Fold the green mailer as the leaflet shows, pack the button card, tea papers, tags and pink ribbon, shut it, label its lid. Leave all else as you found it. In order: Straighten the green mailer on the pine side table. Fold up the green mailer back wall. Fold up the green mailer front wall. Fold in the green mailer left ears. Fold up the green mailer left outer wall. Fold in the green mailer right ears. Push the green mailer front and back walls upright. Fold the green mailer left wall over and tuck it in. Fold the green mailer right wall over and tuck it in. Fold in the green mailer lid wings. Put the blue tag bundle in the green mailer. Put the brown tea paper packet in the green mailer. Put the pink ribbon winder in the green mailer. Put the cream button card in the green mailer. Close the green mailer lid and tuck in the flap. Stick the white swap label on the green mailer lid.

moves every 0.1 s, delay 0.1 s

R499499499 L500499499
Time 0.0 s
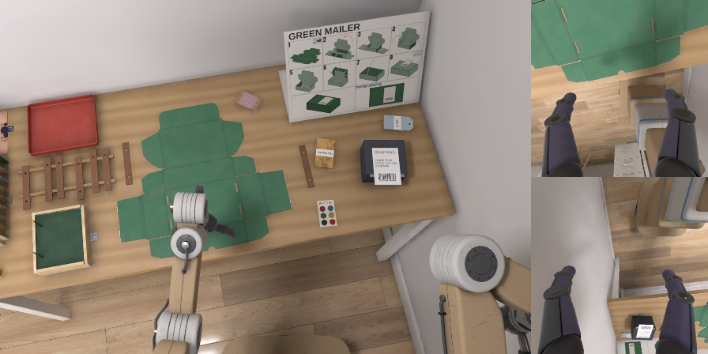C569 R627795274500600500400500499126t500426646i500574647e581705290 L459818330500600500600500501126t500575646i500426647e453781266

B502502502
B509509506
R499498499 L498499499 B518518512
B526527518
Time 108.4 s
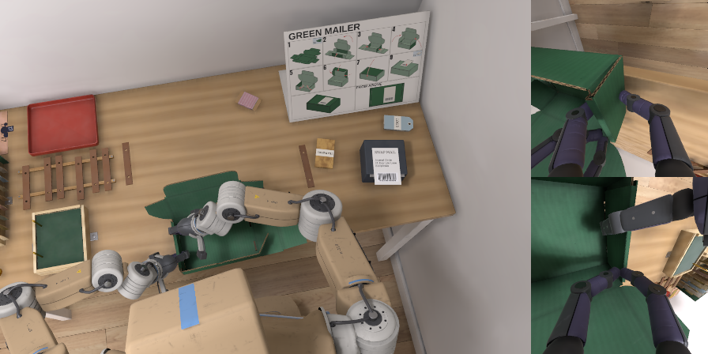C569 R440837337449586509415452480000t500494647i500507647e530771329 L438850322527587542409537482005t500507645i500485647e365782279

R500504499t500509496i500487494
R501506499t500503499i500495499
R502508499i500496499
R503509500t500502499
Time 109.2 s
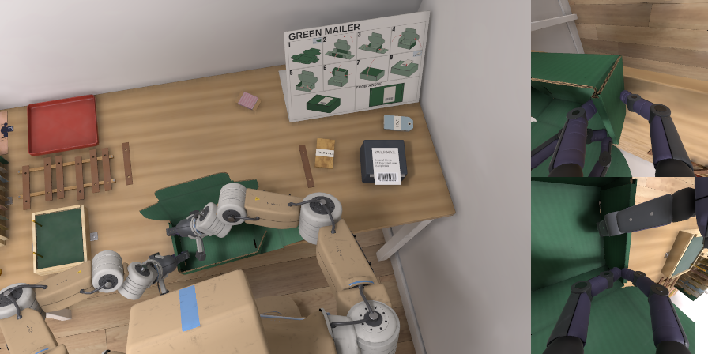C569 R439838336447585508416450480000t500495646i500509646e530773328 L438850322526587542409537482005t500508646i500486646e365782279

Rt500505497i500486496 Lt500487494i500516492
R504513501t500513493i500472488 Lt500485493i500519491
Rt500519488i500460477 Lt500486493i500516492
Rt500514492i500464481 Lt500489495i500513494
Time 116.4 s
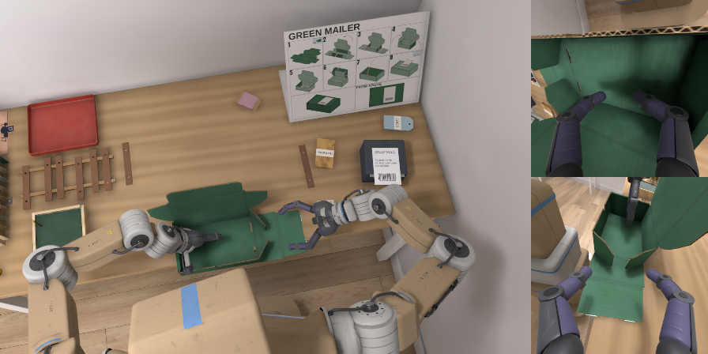C569 R516839339415552487476485596081t500451646i500549647e599775304 L459848332538590520410541485040t500529645i500472647e383774297

R504507503491504501500
R500501500 L499499499
L499499498
hold
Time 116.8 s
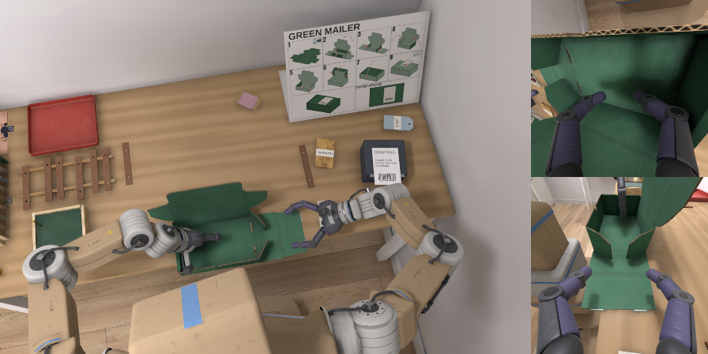C569 R519844341413547485483501599081t500451646i500549647e595778307 L459848333538590520410541485040t500529645i500472647e383774297

hold
hold
R498499498 L498498499
hold
hold
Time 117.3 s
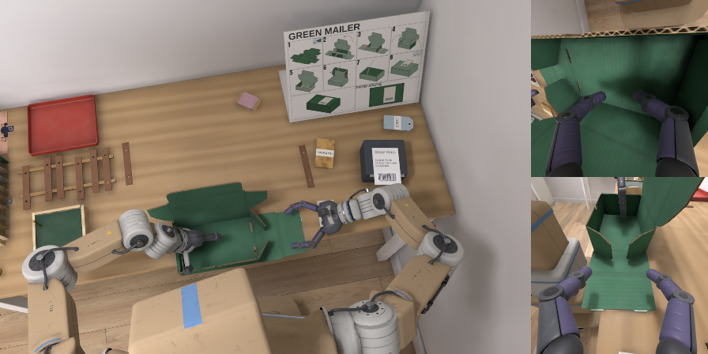C569 R518844341413547485483500599081t500451646i500549647e595778307 L458848332538590520410541484040t500529645i500472647e382774297

R499498499 L499499499
hold
R496499498 L499500499
R481506495 L499503499
R466512492 L498507500
R459512492 L498509500
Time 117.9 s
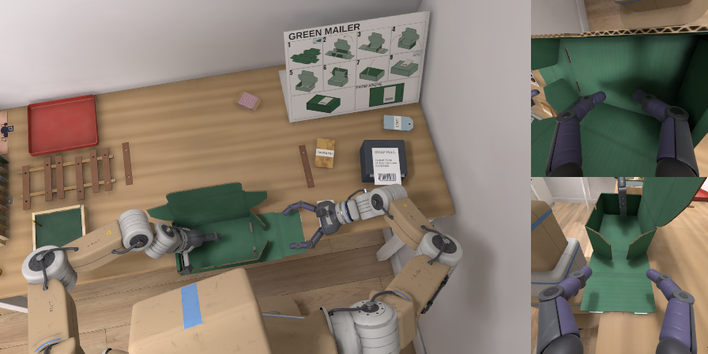C569 R515845341413547485483500599081t500451646i500549647e594779307 L458848333538590520410541485040t500529645i500472647e382774297

R462507493 L499509499t500500501
R466504493 L500505498
R470502493
R473500494e488506503
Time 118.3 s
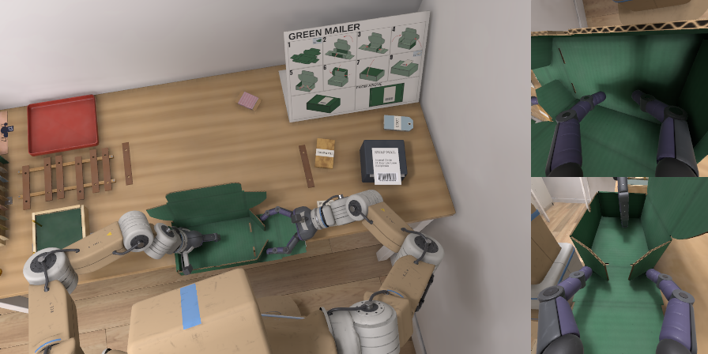C569 R501849338413547485483500599081t500451646i500549647e586786308 L457851333538590520410541484038t500527645i500472647e383776297

R475499495i500499500e488505503 Lt500504501
R475499494t500504501i500493500e487506503
R475499494t500505501i500492500e487507502 Lt500505502
R475499494i500495500e486507502
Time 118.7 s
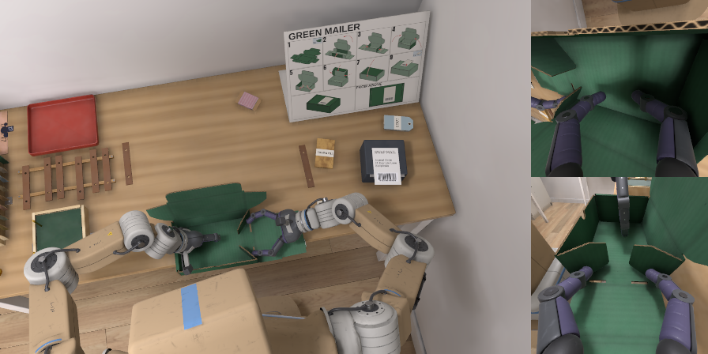C569 R490850336413547485483500599077t500452646i500546647e582789309 L457851333537591520410540485038t500526645i500472647e383776297

R479499495t500500499i500501500e488505502
R498498499t500498499i500504500 Lt500506502
R518497503t500497500
R531497505i500504500 Lt500507502
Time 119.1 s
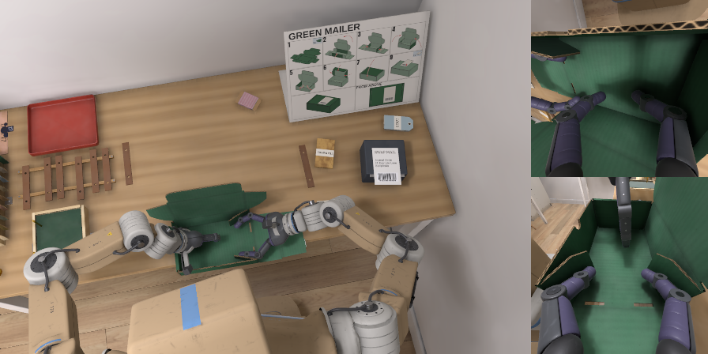C569 R483850335413547485483500599068t500456646i500541647e578791309 L457851333537591520410541485038t500526645i500472647e383776297

R533497505t500497500i500504500
R532497505t500498500 Lt500508502
R529497505i500503500
R518498503t500498500i500503500 Lt500508502
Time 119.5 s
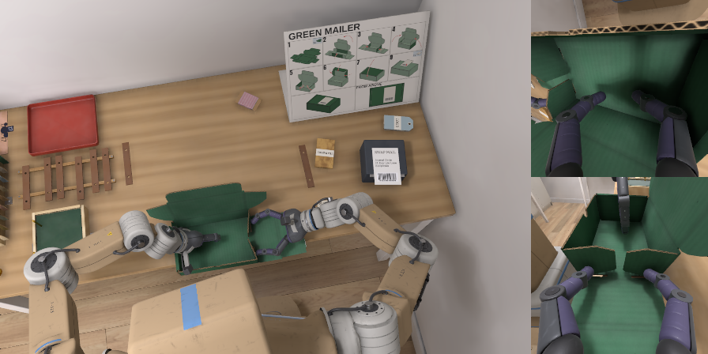C569 R494849337413547485483500599075t500453646i500545647e585787308 L457851333537591520410541485038t500527646i500472647e383776297

Lt500508502
Rt500499500 Lt500508502
Lt500509502
hold
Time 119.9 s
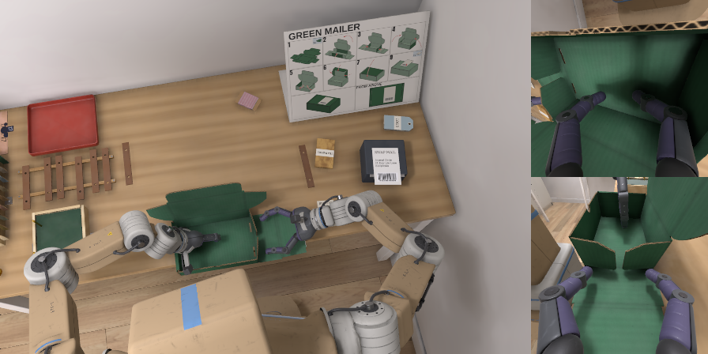C569 R501849338413547485483500599080t500451646i500547647e587785308 L458851333537591520410541485039t500527646i500472647e383776297

R500499499t500499500i500501500
R508497499503504499500t500487500i500513500 Lt500509502
R520495500506510497500t500476500i500525500
R528493504508515495500t500473497i500528497 Lt500510502
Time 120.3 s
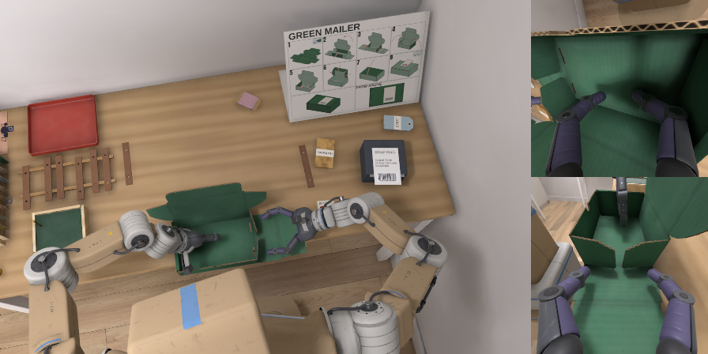C569 R503849338413549490487498599094t500444646i500555647e589785306 L458851333538591520410541485039t500527646i500472647e383776297

R529491509509516495500t500481496i500521495
R526492508509516496500
R522495501508517496500t500498499 L499504498
R518497492507517496500t500498499
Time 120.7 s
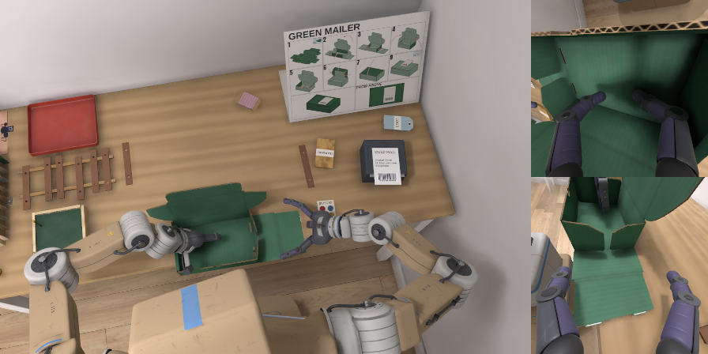C569 R515846342417554515509486599126t500420643i500580643e602781294 L458851333538590520410541485040t500528646i500472647e383776297

R515497486507517497500
R511502484507518499500 Lt500510503
R507508485506518501500e504504475
R502517488504518503500
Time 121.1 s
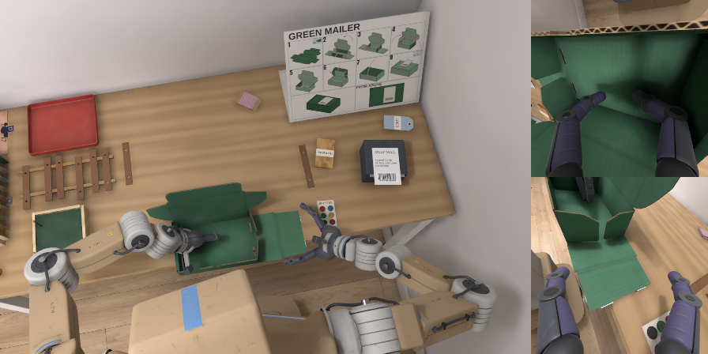C569 R521847337426555540532477592126t500418642i500581643e609777282 L458851333538590520410541485040t500528646i500472647e383776297

R498525493504518505500
R494524501503515506500
R492514511503510505500
R492505513503506503500 Lt500511502
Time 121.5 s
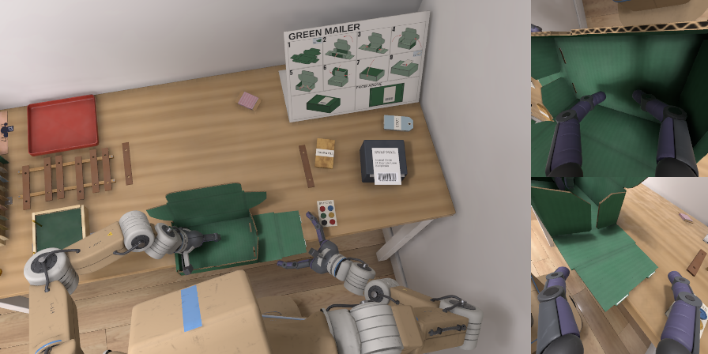C569 R521855336433549556551476582126t500418642i500581643e605786272 L458851333537591520410541485040t500528646i500472647e383775297

R495501507
hold
Rt500502501 Lt500510501
Rt500505502
R499495500499501501500t500504502i500489504
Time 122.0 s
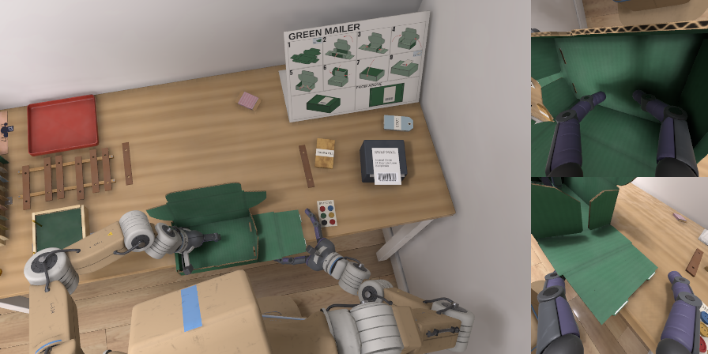C569 R519857340435546561556475579126t500418642i500581643e601790271 L458851333537591520410541485040t500528646i500472647e383775297

R499489500497501502500t500501501
R498485499496502502500t500499500
R497484498496502502500i500487501
R496483497497501502500i500487501 Lt500509502
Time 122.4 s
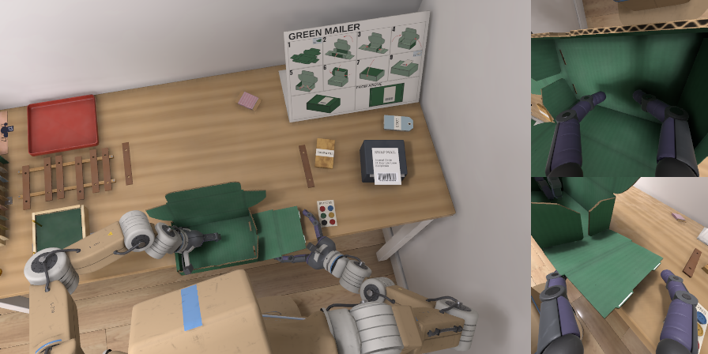C569 R519853340435547560558479579126t500418642i500570646e603789272 L458851333538590520410541485040t500528645i500472647e383775297

R494482497498499501500i500488500
R491482497500498500500i500488500
R488482498502496499500t500503501i500494500
R484483499505494496500t500512505i500495501
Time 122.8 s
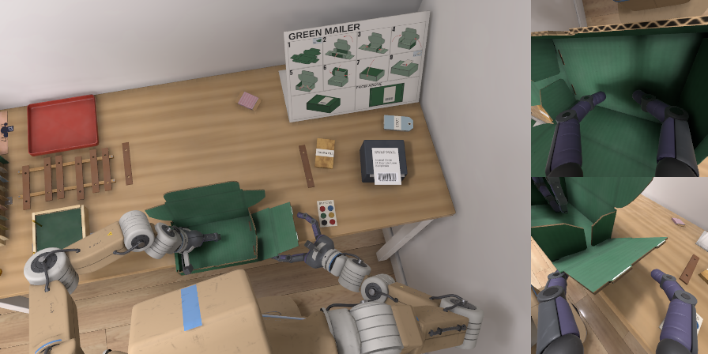C569 R517847339434547558557481580120t500419643i500556647e605786272 L458851333538590520410541485040t500528645i500472647e383775297

R480485500507493494500t500517505i500490500
R478487500509492493500t500517504i500487500
R479489500511490492500t500512502i500487500 Lt500509503
R480490499513489492500t500511500i500488499
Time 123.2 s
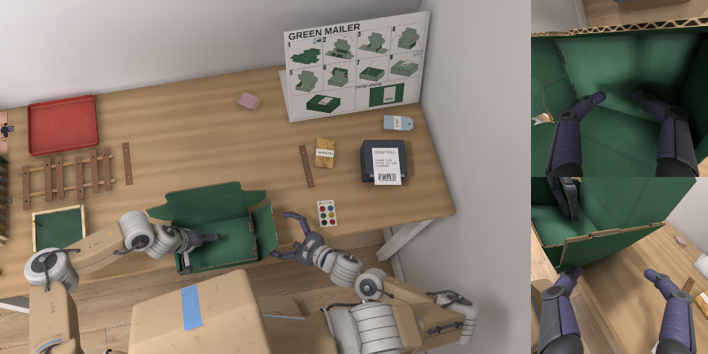C569 R509841339432547556545466583089t500437648i500543647e604787275 L458851333538590520410541485040t500528645i500472647e383775297

R481492498513490492500t500511499
R484493497513491492500t500511499
R486493495514491492500t500507498i500513500 Lt500509502
R489494494515492493500
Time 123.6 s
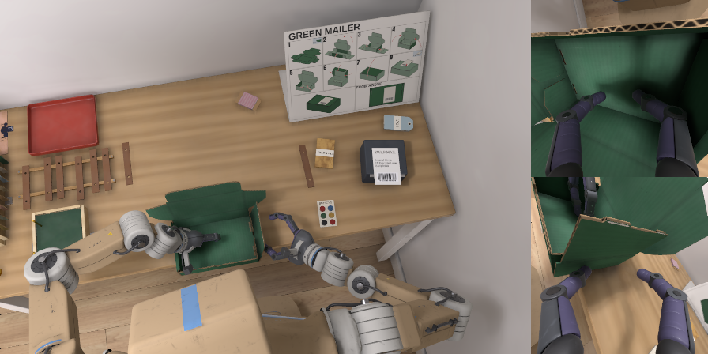C569 R502838339430546555529448581068t500449647i500534646e601790277 L458851333537591520410541485039t500528646i500472647e383775297

R491495493516493494500t500501498
R492496493515493493500
R492496492515492492500
R493497493514491492500t500498500
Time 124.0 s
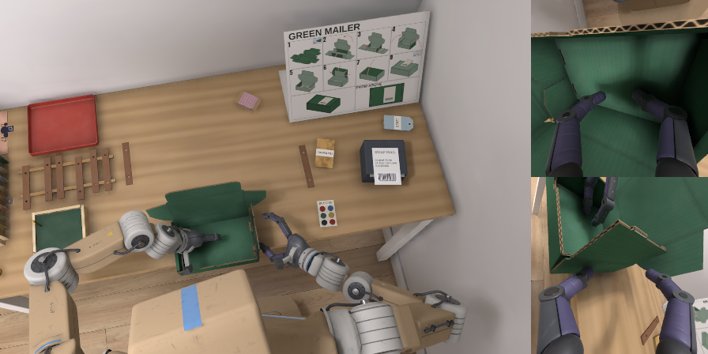C569 R498836336428541556511427568077t500454645i500547646e599792276 L458851333537591520410541485039t500528646i500472647e383775297

R493498493512489492500
R493499494511488491500t500497501
R492499495510487490500t500496501 L500504498
R493499495509487490500
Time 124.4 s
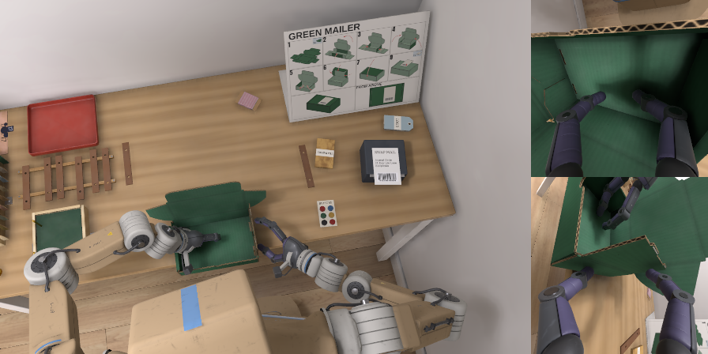C569 R496836334425541552491416554078t500453645i500548646e599792277 L458851333537591520410541485039t500528646i500472647e383775297

R493499496508487490500
R493499496508487489500t500498500 Lt500509501
R493499496508487489500t500501500
R495499497506490492500
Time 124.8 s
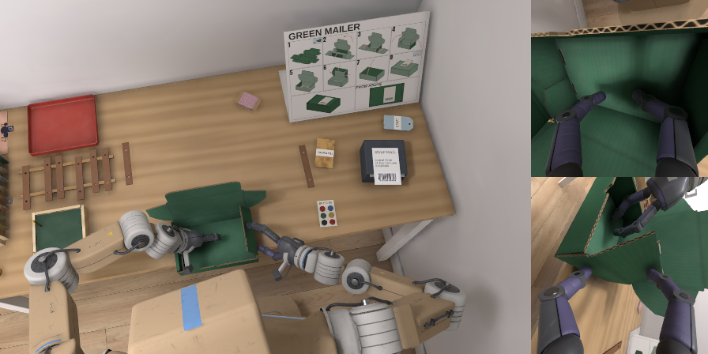C569 R493836333423546544472414542082t500450646i500548646e599790282 L458851333537591520410541485039t500528646i500472647e383775297

R497499498503495496500i500500501
hold
Ri500499501
hold
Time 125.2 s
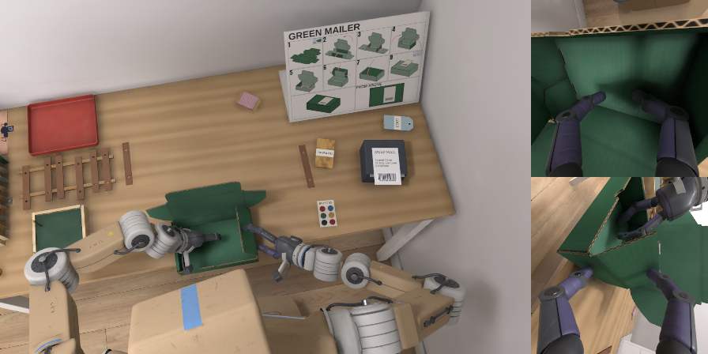C569 R492836332423550540462414535081t500451646i500549647e599789285 L458851333537591520410541485040t500528645i500472647e383775297

R498499498503497497500t500504500i500496500 Lt500508503
R496499496507492494500
R495501494510489491500
R495502493511488490500t500502500i500495500
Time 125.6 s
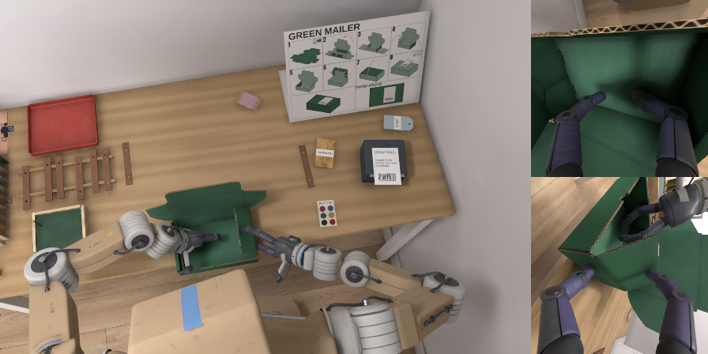C569 R491836331423551537456414526076t500455646i500547647e598789286 L458851333537591520410541485039t500528646i500472647e383775297

R496503494511488489500t500502500e496498513
R496503495511488489500t500502500
R497504495510488488500t500504500i500495500
R497504495510489487500t500505500
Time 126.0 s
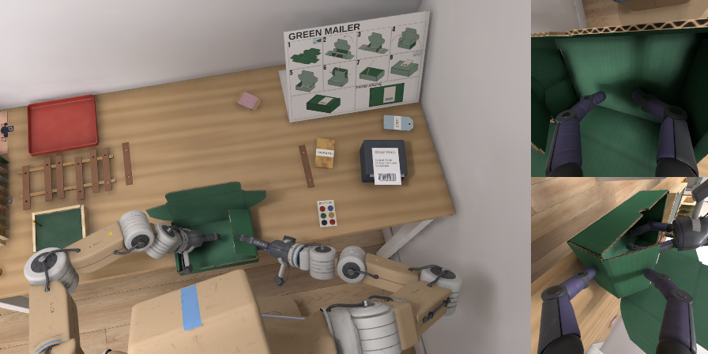C569 R490838329425558533440420505072t500457646i500545647e597789290 L458851333537591520410541485039t500527646i500472647e383775297

R497505496508491486500t500505500i500495500
R496506497506493484500t500505500i500495500
R495506499504495482500t500505500i500495500
R495506501503497481500t500505500i500495500
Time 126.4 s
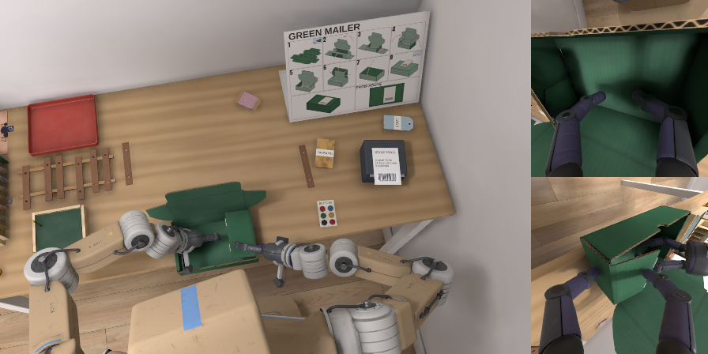C569 R489841328435569531425434489063t500463646i500542647e593789296 L458851333537591520410541485039t500527646i500472647e383775297

R496507501502499481500t500501500i500499500 Lt500509502
R497508502501500481500t500502500i500495500
R497509502501499480500t500504499i500492499
R497510503501499480500e439493536
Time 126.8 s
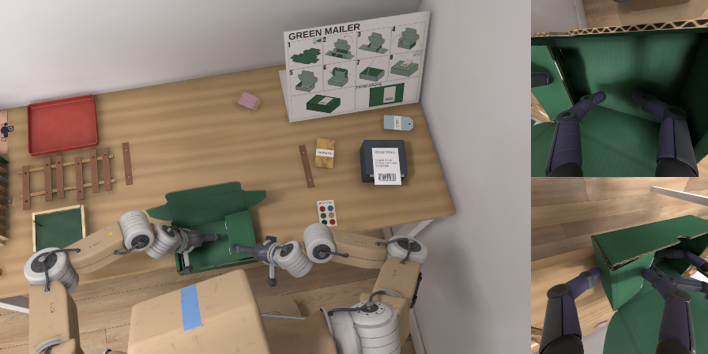C569 R488844328451581531413453486058t500466646i500540647e580791308 L458851333537591520410541485039t500527646i500472647e383775297

R497512502501500480500t500506499i500491499e435482538
R498515501501500480500t500506500i500492500e433467540
R501512502502501484500t500506500e448467530
R502506502t500507500i500494500e472480515 Lt500509501
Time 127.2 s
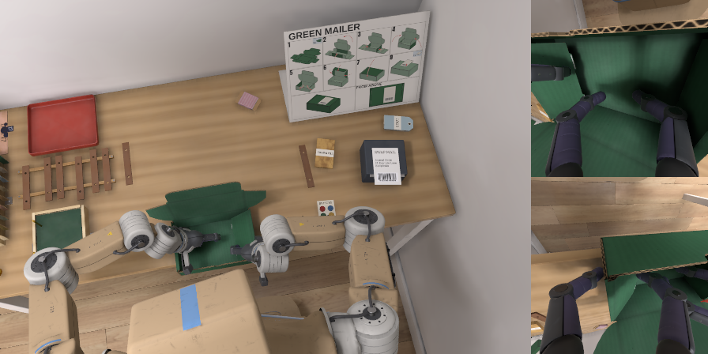C569 R488850330476591533403481483044t500471645i500532646e556784323 L458851333538590520410541485039t500527646i500472647e383775297

Rt500508499i500492499e490493504
R501500499499501499500t500508498i500490498
Rt500509498i500488498
Rt500509498
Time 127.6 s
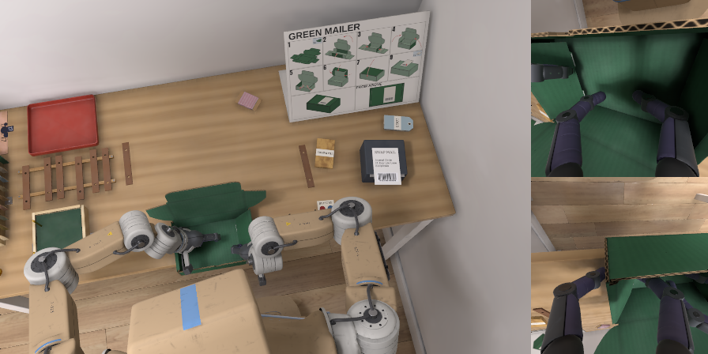C569 R489851330481592534402486484035t500476645i500528646e549779327 L458851333538590520410541485039t500528645i500472647e383776297

Rt500509498i500490498
Rt500510498i500491498 Lt500509503
Rt500512497i500489497
Rt500514496i500486496e500496502
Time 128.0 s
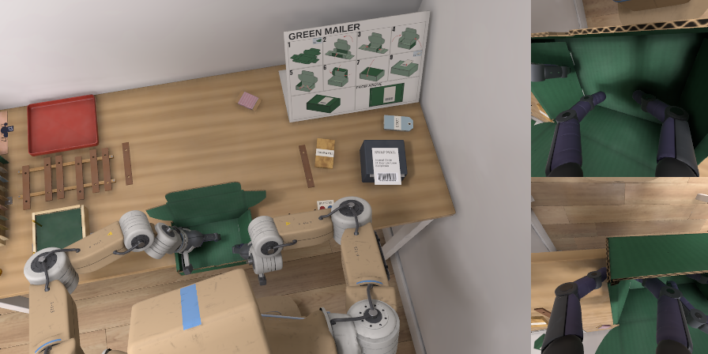C569 R489851330482592534402486484029t500478645i500523645e549779327 L458851333538590520410541485040t500528645i500472647e383776297

R499499499499500505500t500516495i500486496e514493503
R500498498498500510500t500516494
R502497498497500513500t500517494
R503497499497500514500i500488495e553507485
